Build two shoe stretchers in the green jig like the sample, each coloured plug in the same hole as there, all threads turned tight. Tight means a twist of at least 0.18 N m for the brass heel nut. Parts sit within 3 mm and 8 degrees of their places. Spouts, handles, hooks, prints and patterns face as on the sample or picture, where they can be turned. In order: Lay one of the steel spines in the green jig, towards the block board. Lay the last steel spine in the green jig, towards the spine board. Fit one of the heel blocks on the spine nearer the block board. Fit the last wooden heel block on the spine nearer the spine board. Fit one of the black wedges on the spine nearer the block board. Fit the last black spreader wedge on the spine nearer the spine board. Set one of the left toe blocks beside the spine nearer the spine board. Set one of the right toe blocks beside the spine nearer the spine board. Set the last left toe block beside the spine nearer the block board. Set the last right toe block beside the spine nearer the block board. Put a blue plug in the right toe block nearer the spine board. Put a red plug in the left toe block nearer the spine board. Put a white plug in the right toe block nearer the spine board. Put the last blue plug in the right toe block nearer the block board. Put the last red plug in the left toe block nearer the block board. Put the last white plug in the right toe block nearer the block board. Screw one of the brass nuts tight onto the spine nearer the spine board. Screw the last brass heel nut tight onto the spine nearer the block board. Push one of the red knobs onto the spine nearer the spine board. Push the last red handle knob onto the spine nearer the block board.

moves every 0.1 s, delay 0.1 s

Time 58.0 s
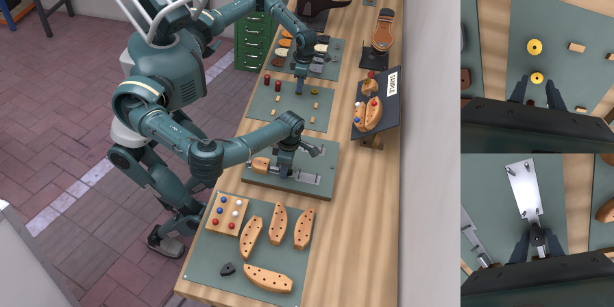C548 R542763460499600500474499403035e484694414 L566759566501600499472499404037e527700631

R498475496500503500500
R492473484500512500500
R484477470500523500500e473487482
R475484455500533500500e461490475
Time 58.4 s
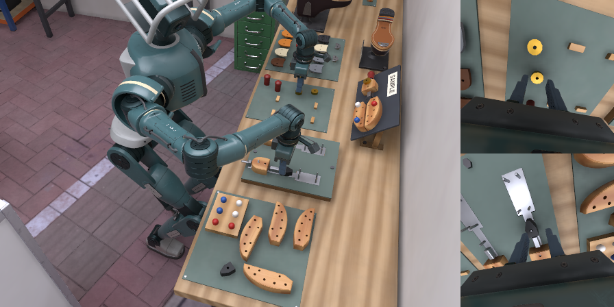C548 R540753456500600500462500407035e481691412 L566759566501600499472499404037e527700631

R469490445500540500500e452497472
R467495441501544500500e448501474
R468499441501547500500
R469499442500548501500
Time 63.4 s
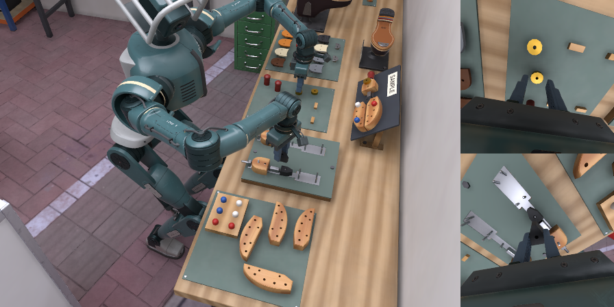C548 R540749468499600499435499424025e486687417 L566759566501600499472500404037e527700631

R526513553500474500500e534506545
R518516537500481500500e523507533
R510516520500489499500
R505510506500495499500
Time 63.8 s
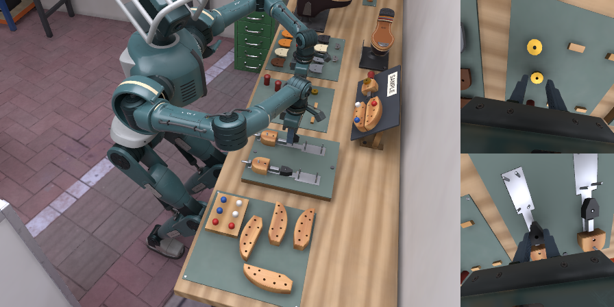C548 R549754491499600499469499405025e500690435 L566759566501600499472499404037e527699631

R502503501
hold
hold
hold
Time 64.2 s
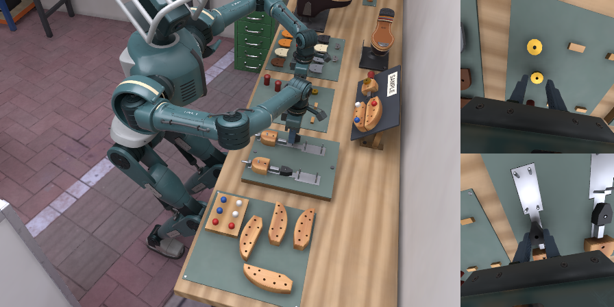C548 R551757492500600499473499404025e501692437 L566759566501600499472499404037e527699631

hold
R500501499
R499502499
R499503499
R500504499
R500505500
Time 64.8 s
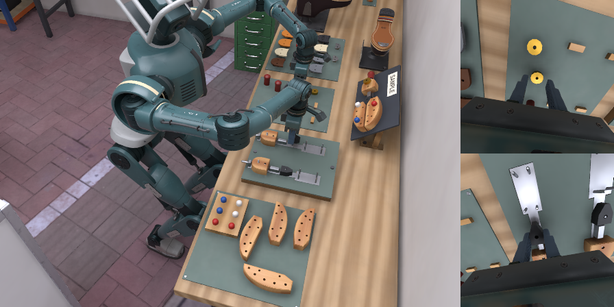C548 R550758492500600499473499404025e501692437 L566759566501600499472499404037e527699631

R500506500
R500506500
R500506500
R500506500
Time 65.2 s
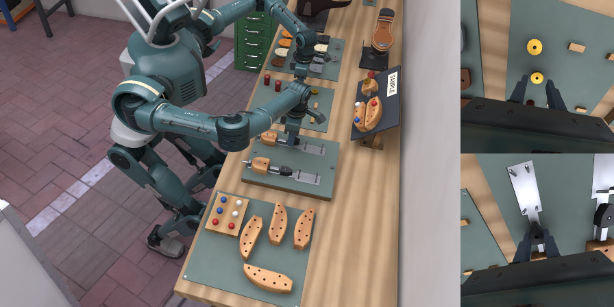C548 R550760492499600499473499404025e501693437 L566759566501600499472499404037e527699631

R500506500
R500505500
R500505500
R500504500
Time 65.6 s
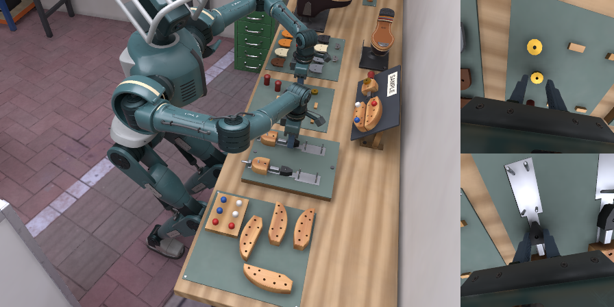C548 R550762492500600499473499404025e501694437 L566759566501600499472499404037e527699631

hold
hold
R500500500
hold
hold
hold
R500500500500500500532
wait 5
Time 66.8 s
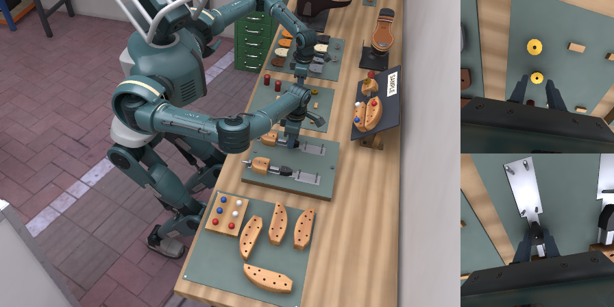C548 R550763492499600499473499404025e501695437 L566759566501600499472499404037e527699631

hold
hold
hold
hold
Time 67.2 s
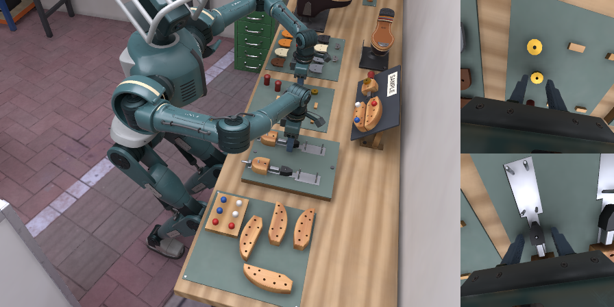C548 R550763492499600499473499404057e501695437 L566759566501600499472499404037e527699631

R500497500
R500487500
R500477496501501500500
R500473481500508500500
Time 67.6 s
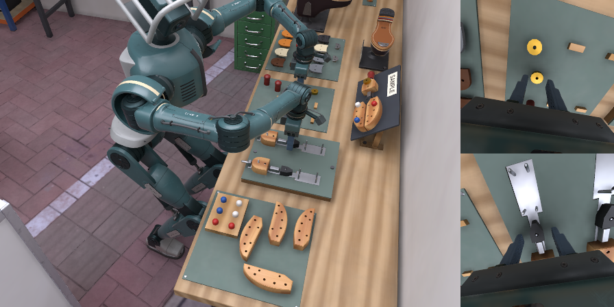C548 R550759492499600499473499404057e501694437 L566759566501600499472499404037e527699631

R500476464500517500500
R499483447500526500500
R499490435500533500500
R500495430500536500500
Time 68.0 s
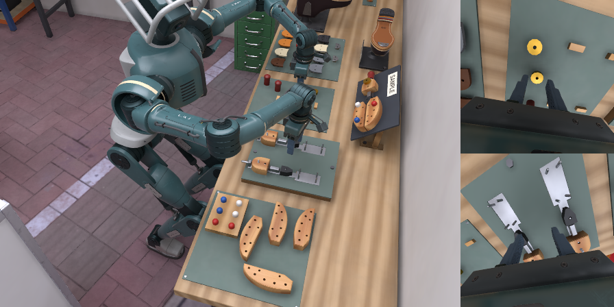C548 R551750474500600500446500416057e495689427 L566759566501600499472499404037e527699631

R500498429500538500500e472498471
R500500429500539500500e475499476
R500501430500539500500e478502480
R499503430499538500500e481503484
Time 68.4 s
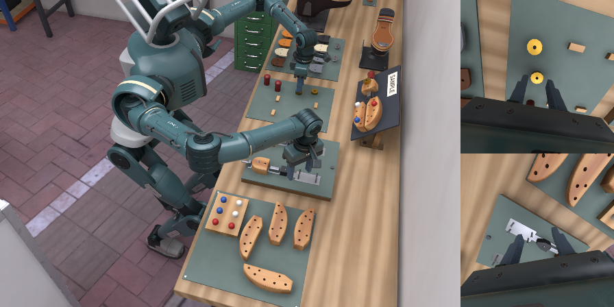C548 R551749444500600500409500459057e484689414 L566759566501600499472499404037e527699631

R499506430499537500500e486504488
R500511432500534500500
R500516441500529500500
R500520460499520500500
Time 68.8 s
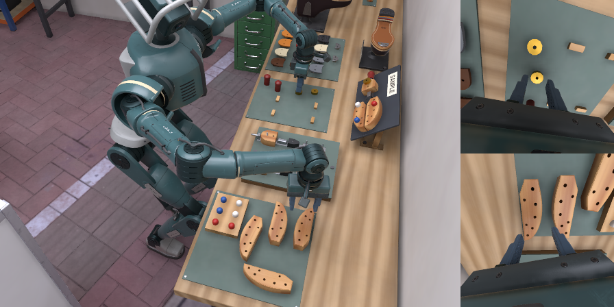C548 R552753414500600500401500511057e477691409 L566759566501600499472499404037e527699631

R500519480499512500500
R500512493
hold
R500500501500500500500
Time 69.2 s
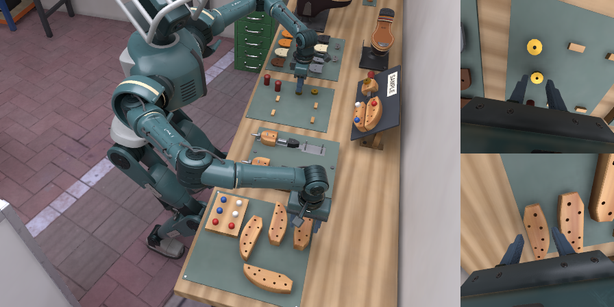C548 R552759406500600500404500527057e477695408 L566759566501600499472499404037e527699631

hold
R500501501
R500504501
R500508501
R500514500
R500517500
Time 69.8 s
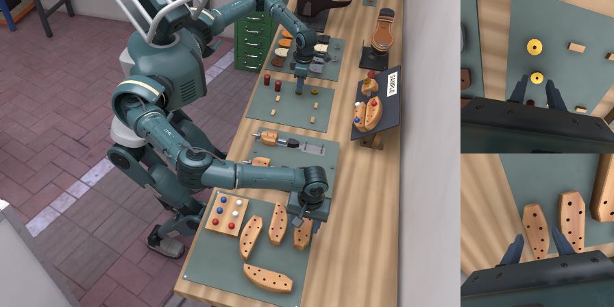C548 R552761406499600500404500527057e477696408 L566759566501600499472499404037e527699631

R500511500
hold
hold
hold
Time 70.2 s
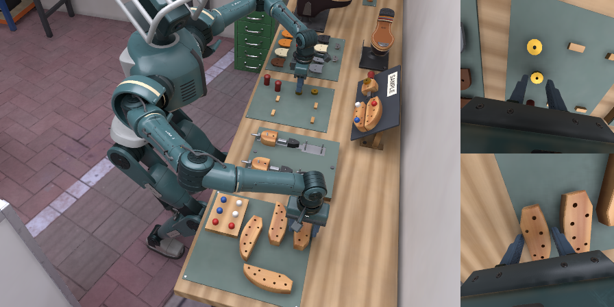C548 R552765406499600500404500527057e478698408 L566759566501600499472499404037e527699631

R500500499500500500479
hold
hold
hold
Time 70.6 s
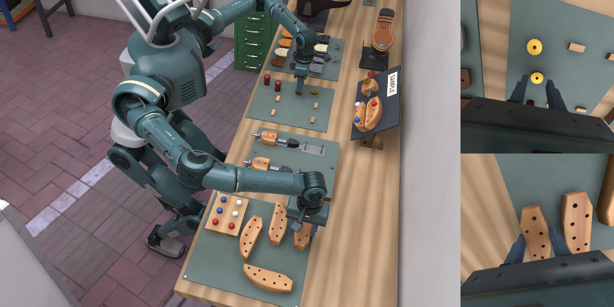C548 R552765406499600500404500527046e478698408 L566759566501600499472499404037e527699631

hold
R500491501
R500477501
R502467508500505500500
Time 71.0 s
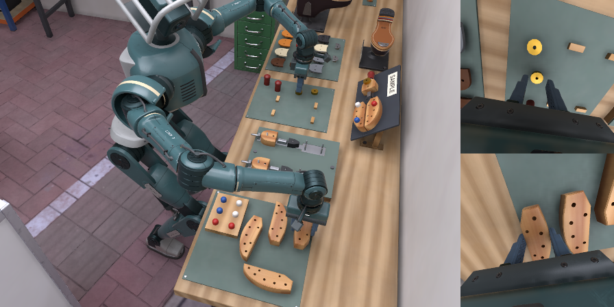C548 R552763406499600500404500527046e478697408 L566759566501600499472499404037e527699631

R505465521500513500500
R508471537500520500500
R511479551500525500500e513484513
R513488559500529500500e519486518
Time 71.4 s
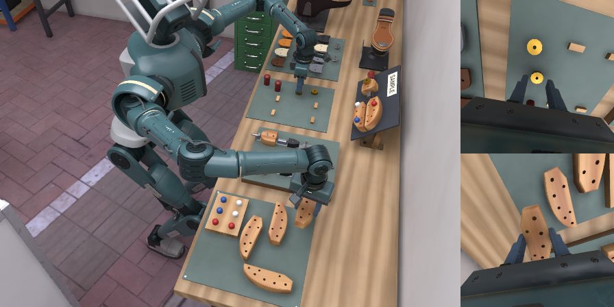C548 R555749421500600499414500552046e480689411 L566759566501600499472499404037e527699631

R514494562500532500500e521490521
R514497562501533500500e522493523
R514499561501534500500e523494526
R514499561500534500500e523494530
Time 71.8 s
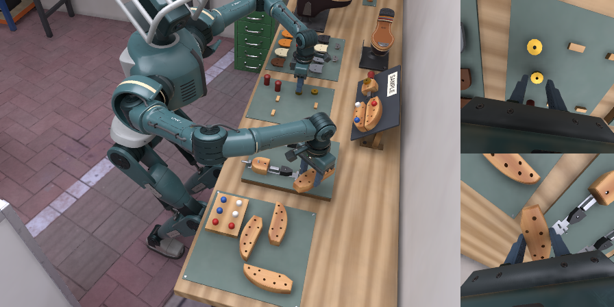C548 R559747444499600500443500582046e487686419 L566759566501600499472499404037e527699631

R513500561500534500500e524496533
R513501562500534499500e525497537
R514503561500532499500e523499540
R513506558500529500500e522502543
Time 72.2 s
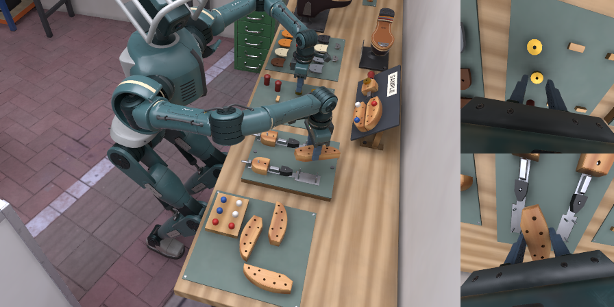C548 R565747471500600499489501599046e497684433 L566759566501600499472499404037e527699631

R512509556500526500500
R510511544500520500500
R506512526501513500500
R503510511501507500500
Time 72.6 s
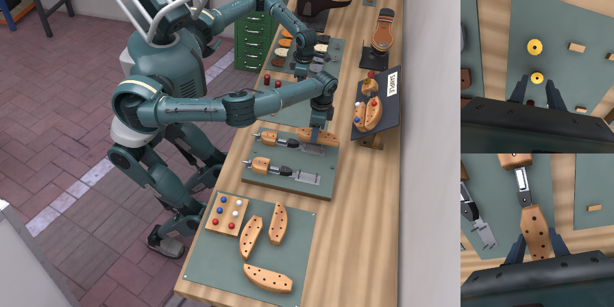C548 R569751492499600499523501597046e505686452 L566759566501600499472499404037e527699631

hold
hold
hold
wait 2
R499500500
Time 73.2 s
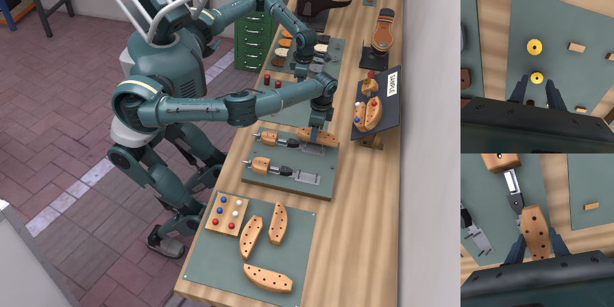C548 R569753493499600499527501596046e506688454 L566759566501600499472499404037e527699631

R499501499
R499503499500500499500
R499505500
R500506500
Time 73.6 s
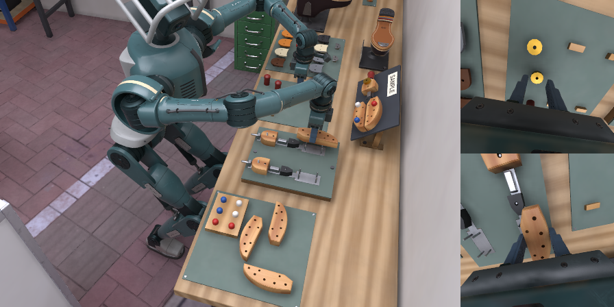C548 R569754493500600500527500596046e506688453 L566759566501600499472499404037e527699631

R500506500
R500505500
R500505500
R500505500
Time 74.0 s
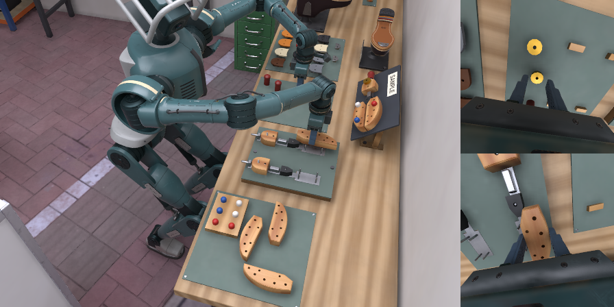C548 R569757493500600500527500596046e506689453 L566759566501600499472499404037e527699631

R500506500
R500506500
R500506500
R500505500
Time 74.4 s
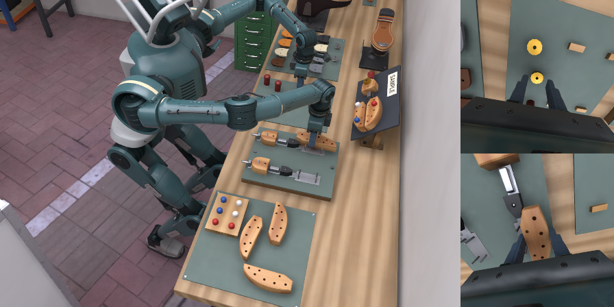C548 R569759493500600500527500596046e507690453 L566759566501600499472499404037e527699631

R500505500
hold
R500501500
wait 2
R500501500500500500511
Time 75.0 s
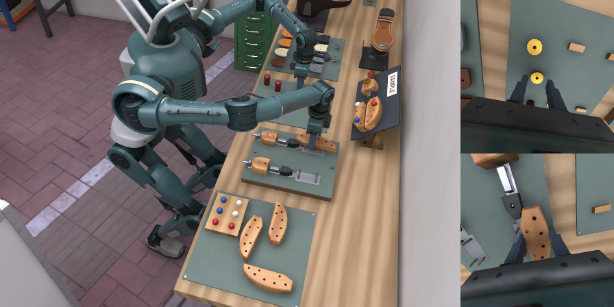C548 R569761493500600499527501596046e507691453 L566759566501600499472499404037e527699631

hold
hold
hold
R500495500
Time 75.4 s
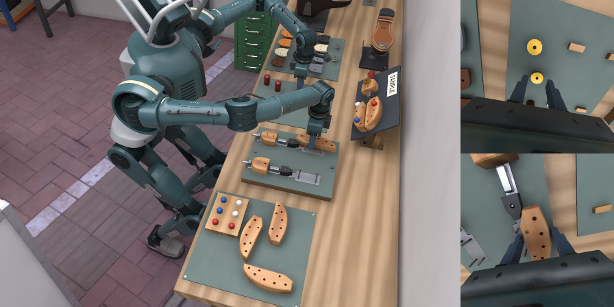C548 R569761493500600499527501596057e507692453 L566759566501600499472499404037e527699631

R500485500
R497477494500497500500
R492477482500491500500
R486483467500484500500
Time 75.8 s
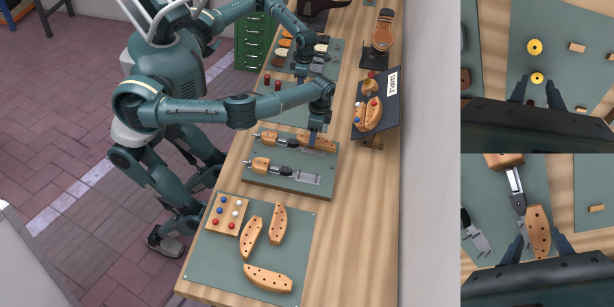C548 R567753490500600499521501598057e505687449 L566759566501600499472499404037e527699631

R480488453500477500500
R476492444500472500500
R474496442500469500500
R474499442500468500500e468498456
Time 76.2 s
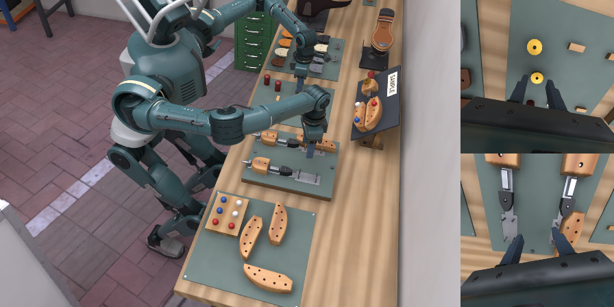C548 R559750470501600500488500599057e498684434 L566759566501600499472499404037e527699631

R474500441500466501500
R474500440499465501500
R474500441499465500500
R474502442500466500500
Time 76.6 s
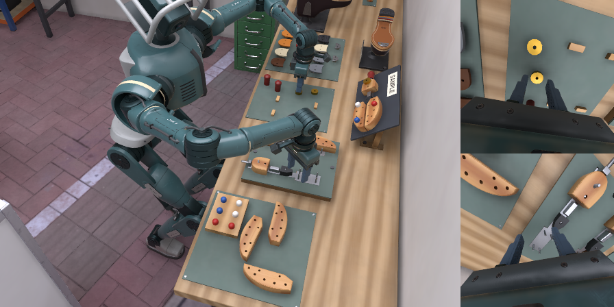C548 R549749445500600500441500581057e483685415 L566759566501600499472499404037e527699631

R474504442500467501500
R475509443499469501500e466509479
R476515446499472500500e469508483
R481518456500477500500
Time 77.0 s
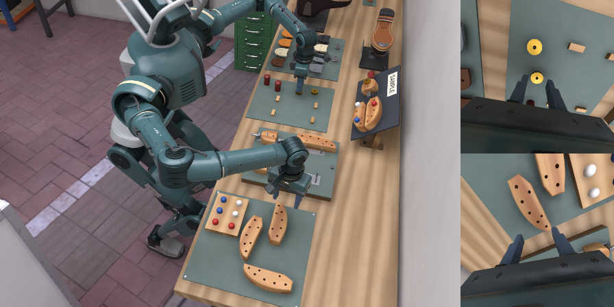C548 R538752420500600500411500545057e467689403 L566759566501600499472499404037e527699631

R489519474500485500500
R496515489499492501500
R499507497
R500502500
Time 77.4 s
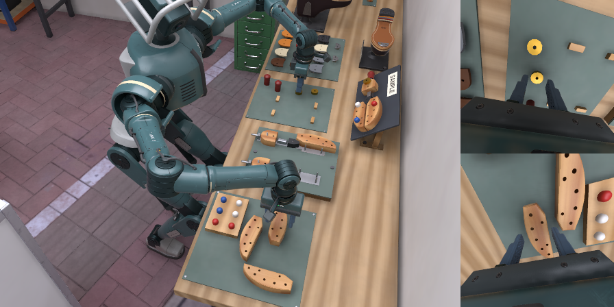C548 R534759410499600500404499527057e461693399 L566759566501600499472499404037e527699631

hold
hold
R500503501
R500506501
R500508500
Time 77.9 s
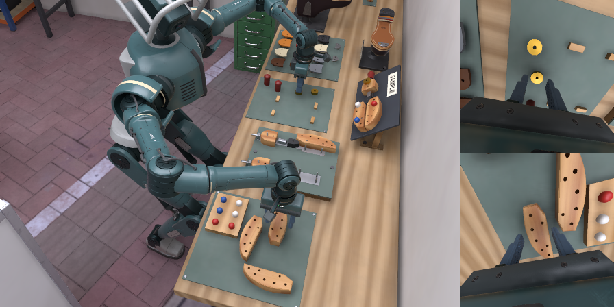C548 R534760410499600499404499527057e461693399 L566759566501600499472499404037e527699631

R500507500
R500504500
R500502500
hold
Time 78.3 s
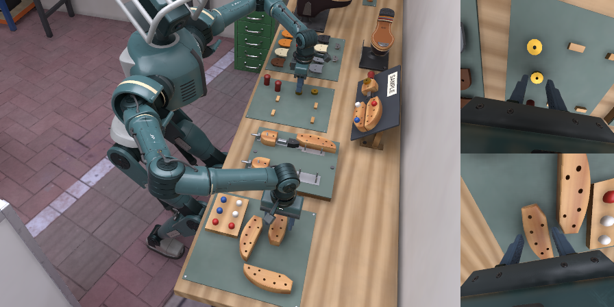C548 R534762410499600499404499527057e461694399 L566759566501600499472499404037e527699631

hold
R500500500500500500479
hold
hold
